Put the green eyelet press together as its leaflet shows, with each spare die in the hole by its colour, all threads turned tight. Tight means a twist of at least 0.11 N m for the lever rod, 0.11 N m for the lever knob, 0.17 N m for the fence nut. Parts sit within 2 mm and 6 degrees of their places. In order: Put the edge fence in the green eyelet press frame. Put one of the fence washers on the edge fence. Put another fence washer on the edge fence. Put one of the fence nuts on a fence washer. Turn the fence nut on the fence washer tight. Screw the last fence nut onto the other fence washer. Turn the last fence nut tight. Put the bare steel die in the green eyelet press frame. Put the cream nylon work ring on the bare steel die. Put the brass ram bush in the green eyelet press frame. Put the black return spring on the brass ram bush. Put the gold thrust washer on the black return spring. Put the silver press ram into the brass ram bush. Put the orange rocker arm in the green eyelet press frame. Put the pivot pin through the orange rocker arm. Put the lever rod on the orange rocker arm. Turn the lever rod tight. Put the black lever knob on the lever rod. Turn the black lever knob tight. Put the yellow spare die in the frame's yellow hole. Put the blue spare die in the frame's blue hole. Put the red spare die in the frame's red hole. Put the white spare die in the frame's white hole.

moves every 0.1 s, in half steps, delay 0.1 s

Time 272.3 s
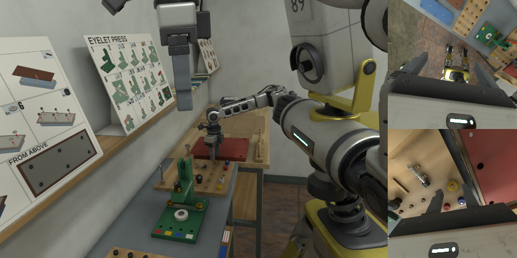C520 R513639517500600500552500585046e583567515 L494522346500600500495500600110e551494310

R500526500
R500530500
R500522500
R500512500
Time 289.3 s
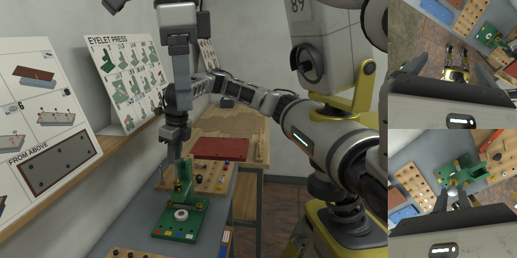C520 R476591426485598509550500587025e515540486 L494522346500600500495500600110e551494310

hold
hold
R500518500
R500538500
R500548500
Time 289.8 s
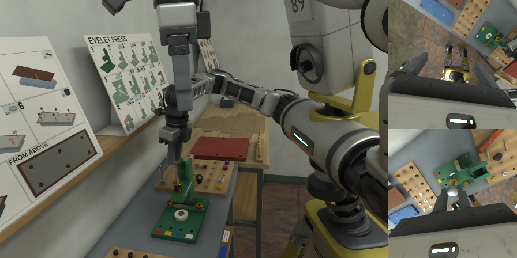C520 R476593425485598509550500587025e515541486 L494522346500600500495500600110e551494310

R500546500
R501546502
R501546502
R500544500
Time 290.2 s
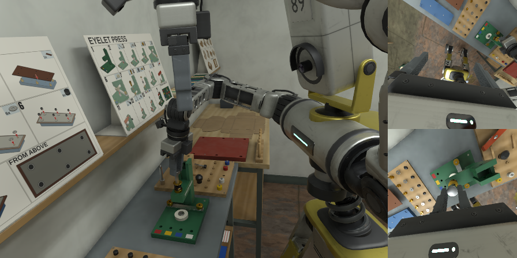C520 R476602425485598509550500587025e514546487 L494522346500600500495500600110e551494310

R500538500
R500522500
hold
hold
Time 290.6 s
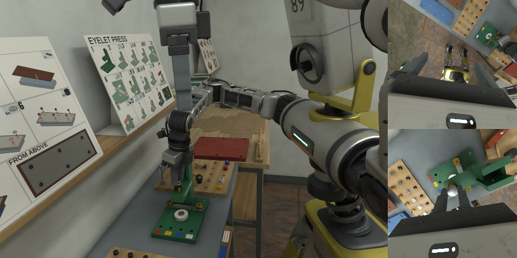C520 R476611426485598509550500587025e513550487 L494522346500600500495500600110e551494310

R500500500500500500511
hold
hold
hold
R501496502500502500500
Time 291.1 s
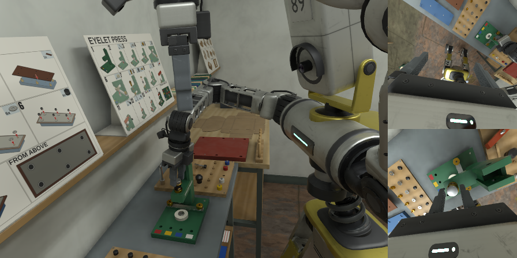C520 R476611426485598509550500587036e513550487 L494522346500600500495500600110e551494310

R504478507499510498500
R506458516497520497500
R506442545497536497500e528472524
R504440574496548495500
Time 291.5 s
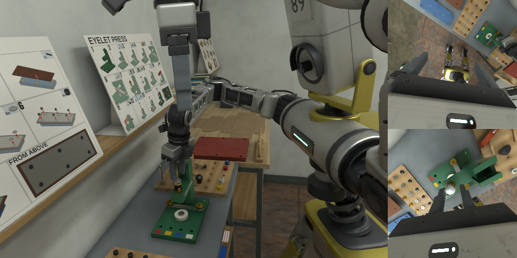C520 R477605428487599509559500581036e514548488 L494522346500600500495500600110e551494310

R504458596496554495500
R501486605496552495500
R499520605496548495500
R496546599496542495500
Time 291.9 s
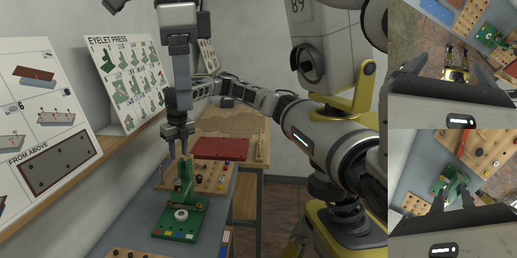C520 R477598449494599509585501553036e525546498 L494522346500600500495500600110e551494310

R494566590496536498500
R492578582496532498500e540528529
R493586573496530498500e531528521
R491590565493528498500e523526515
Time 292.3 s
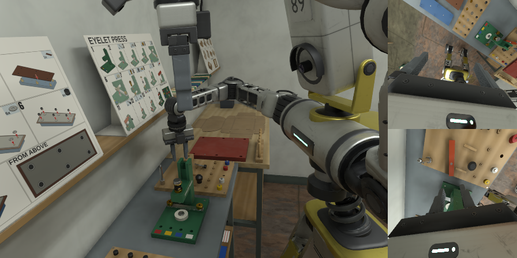C520 R476613468498600507596500529036e534553506 L494522346500600500495500600110e551494310

R490592557492526499500
R490588550492524499500
R494572534494518499500
R497550515497512500500
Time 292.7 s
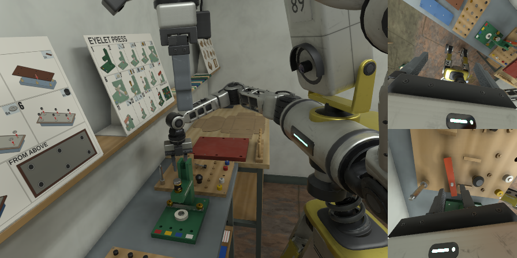C520 R474632479501600501599499510036e537559508 L494522346500600500495500600110e551494310

R498524504498506501500
hold
R500500500
hold
hold
